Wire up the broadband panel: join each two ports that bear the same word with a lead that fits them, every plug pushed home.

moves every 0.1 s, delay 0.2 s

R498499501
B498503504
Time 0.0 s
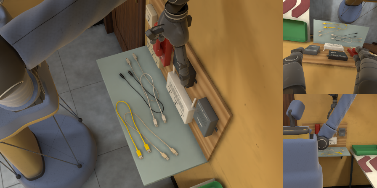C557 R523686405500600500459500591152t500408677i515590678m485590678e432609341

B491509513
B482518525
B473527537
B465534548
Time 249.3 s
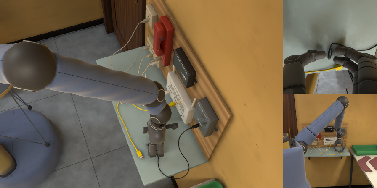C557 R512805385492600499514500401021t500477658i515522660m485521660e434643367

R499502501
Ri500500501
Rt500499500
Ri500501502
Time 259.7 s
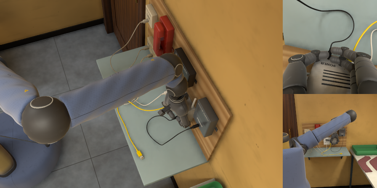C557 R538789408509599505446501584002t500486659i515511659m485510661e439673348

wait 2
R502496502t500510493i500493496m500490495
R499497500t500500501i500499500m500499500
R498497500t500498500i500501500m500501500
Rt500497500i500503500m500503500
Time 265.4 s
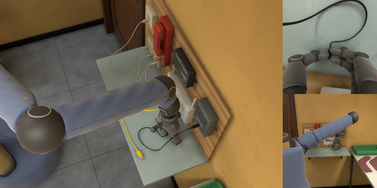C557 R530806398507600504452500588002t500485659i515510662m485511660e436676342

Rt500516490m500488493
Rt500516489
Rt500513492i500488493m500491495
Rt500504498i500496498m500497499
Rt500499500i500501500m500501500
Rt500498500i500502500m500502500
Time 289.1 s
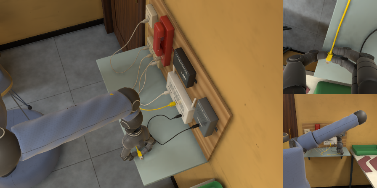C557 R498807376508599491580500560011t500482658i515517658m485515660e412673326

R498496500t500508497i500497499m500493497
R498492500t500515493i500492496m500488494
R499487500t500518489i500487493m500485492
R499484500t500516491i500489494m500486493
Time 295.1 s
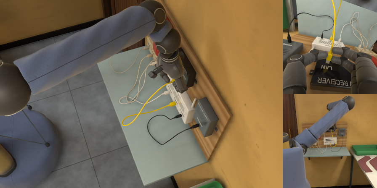C557 R530738418514598511447498585008t500483659i515514660m485514661e421645352

R500501501
R500501501
R500501501
R500500501
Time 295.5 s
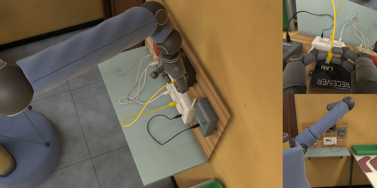C557 R531739419514598511448498585008t500483659i515514660m485514661e422646353

R501499501
R502497502t500506497m500494497
R503496502t500505497
hold
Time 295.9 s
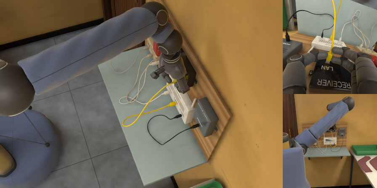C557 R532740419515598511448498585008t500483659i515514660m485514661e423646353

R500497501t500506497i500497499
Rt500507496i500496498m500493496
hold
hold
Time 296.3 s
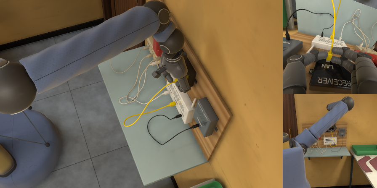C557 R533739419515598511448498585008t500483659i515514660m485514661e424646354

Rt500506497i500497499m500494497
Rt500502498i500501500m500499498
Rt500497499i500505501m500505499
R498499500t500495500i500507501m500506499
R496499499500501499500t500495500i500506501m500506500
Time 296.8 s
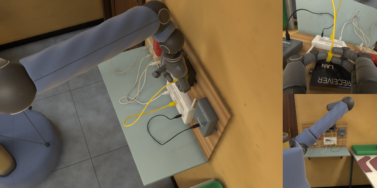C557 R533739419515598511448498585008t500483659i515514659m485514661e424646354

R493500497499503499500
R491499496499505500500i500501500m500501500
R492499497499505500500
hold
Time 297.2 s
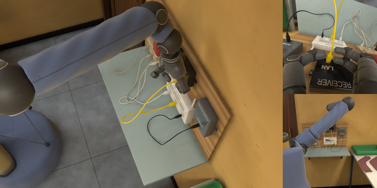C557 R532740419516598510450499587020t500478659i515521661m485521660e423646353

R497499499
hold
R498498500
hold
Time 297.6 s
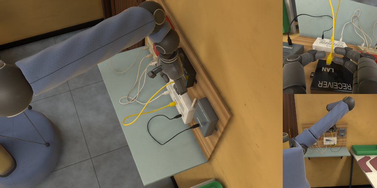C557 R530740418516598509453500588020t500478659i515521661m485521660e422646352

hold
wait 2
Rt500506500i500494500m500495500
R499499501
Rm500495500
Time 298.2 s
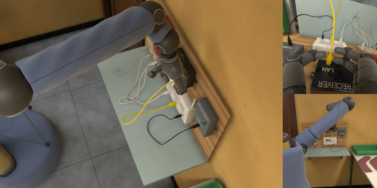C557 R530740418516598509453500588020t500478659i515521660m485520660e422646352

Rt500504500i500494500m500494500
Ri500494500
Rt500498500i500494500m500500499
Ri500494499
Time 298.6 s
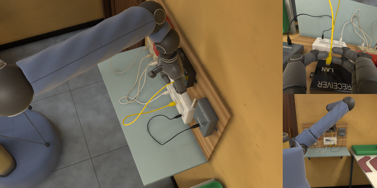C557 R530740418516598509453500588008t500483659i515514661m485515661e422646352

Ri500494499
R499498500i500494499
R500498500i500494499
R502498501t500509496i500494496m500494498
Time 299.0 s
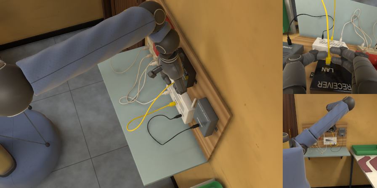C557 R530740418516598509453500588007t500481659i515508661m485515660e422646352

R504498502t500516491i500490492m500488494
R506498503t500521487i500485489m500484491
R507499504i500486491m500485492
R508499505t500518489
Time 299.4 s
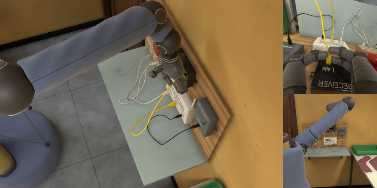C557 R531740418516598509453500588001t500485657i515504658m485513659e423646353

R510499505
R509499504t500518489m500484492
hold
hold
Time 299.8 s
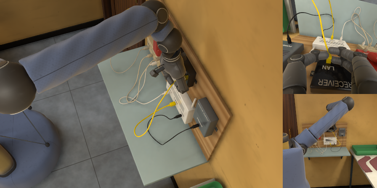C557 R532740419516598509454500589000t500486657i515504658m485514659e425646354

hold
R502499501t500516489i500487492m500484492
R497499500t500508495i500497497m500492496
Rt500496500i500511500m500503499
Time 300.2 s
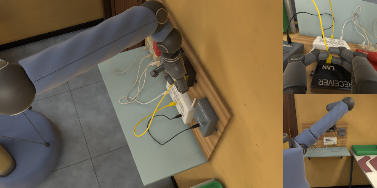C557 R532740419516598509454500589000t500487657i515505658m485514659e425647354

Rt500489503i500517502m500509501
R499497501t500489503i500517502m500510501
Rt500490502
Rt500497499i500504500m500503500
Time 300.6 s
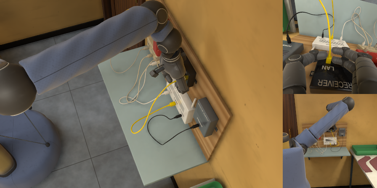C557 R532740419516598509453500589010t500482658i515514659m485516659e424646353

Rt500501499
Ri500499500m500499500
Ri500499500
hold
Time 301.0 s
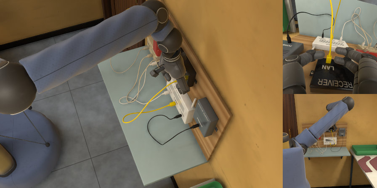C557 R532740419516598509453500588026t500475659i515524660m485523660e424646354

hold
hold
hold
hold
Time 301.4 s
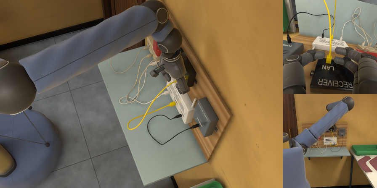C557 R532740419516598509453500588024t500476659i515523660m485523660e424646354

hold
hold
hold
hold
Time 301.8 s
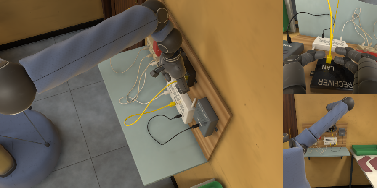C557 R532740419516598509453500588024t500476659i515523660m485523660e424646354

hold
hold
hold
hold
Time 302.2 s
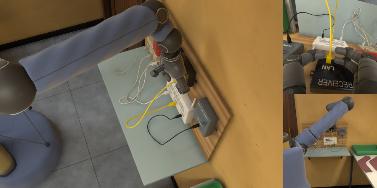C557 R532740419516598509453500588024t500476659i515523660m485523660e424646354

hold
hold
hold
hold
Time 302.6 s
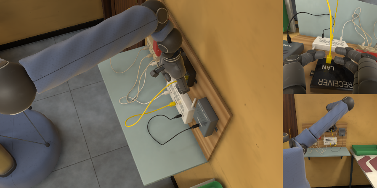C557 R532740419516598509453500588024t500476659i515523660m485523660e424646354

hold
R496495499
R493491498
R486487495
R479484493
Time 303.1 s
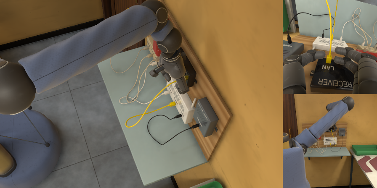C557 R532739419516598509453500588024t500476659i515523660m485523660e423646353

R468482489
R460482486
R451480482e460493479
R446478480
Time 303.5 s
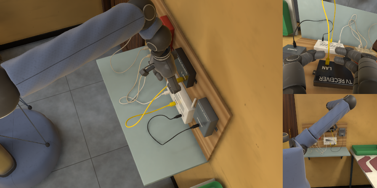C557 R522733415516598509453500588024t500476659i515523660m485523660e416644349

R443476479
R445477480
R456481484
R470487489
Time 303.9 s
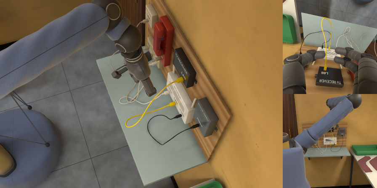C557 R503726408517598509453500588024t500476659i515523660m485522660e395641339

R483493495
R491496498
hold
R498498501
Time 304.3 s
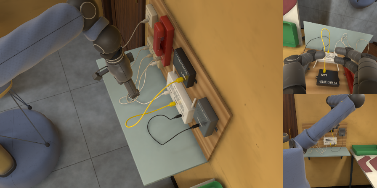C557 R489720402517598509453500588024t500476659i515523660m485522660e382640334

hold
hold
hold
hold
R500499501
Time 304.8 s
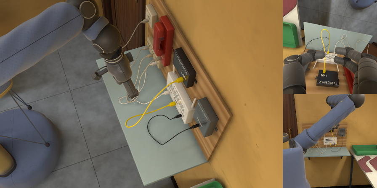C557 R488720402516598509453500588024t500476659i515523660m485522660e382640334

hold
hold
hold
hold
hold
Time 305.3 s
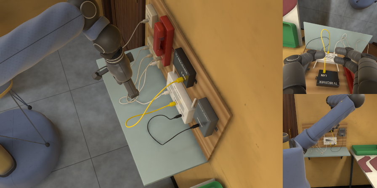C557 R489720402516598509453500588024t500476659i515523660m485522660e382640334

hold
hold
hold
hold
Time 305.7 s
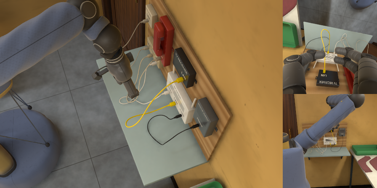C557 R489720402516598509453500588024t500476659i515523660m485522660e382640334

hold
hold
hold
hold
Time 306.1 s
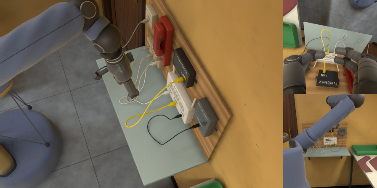C557 R489720402516598509453500588024t500476659i515523660m485522660e382640334

done
